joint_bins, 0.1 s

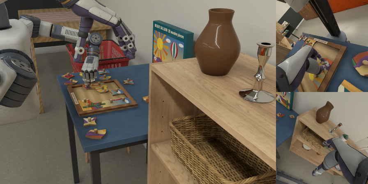R joints 52 132 -3 130 131 -75 27, 278 -333 419, 0 0 -100, 100 0 0, 96, tips 15 -12 123, 21 106 124, 4 106 125, -13 107 122, -28 104 102. L joints 75 78 -91 91 121 -88 -113, 392 419 34, 0 0 -100, 52 85 0, 5, tips 15 -33 125, 16 -60 126, 6 -45 62, -10 -43 56, -22 -41 51. Torso joints 600. Camera 108 -967 624, 34 84 -42, 93 -37 0

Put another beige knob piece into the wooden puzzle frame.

128 128 128 128 128 128 128 255 128 128 128 128 128 128 128 128 128 128 128 128 128 128 128 128 128 128 128 128 127 128 40 128 128 128 128 128 128 128 130 130 129 130 129 128 128 130 128
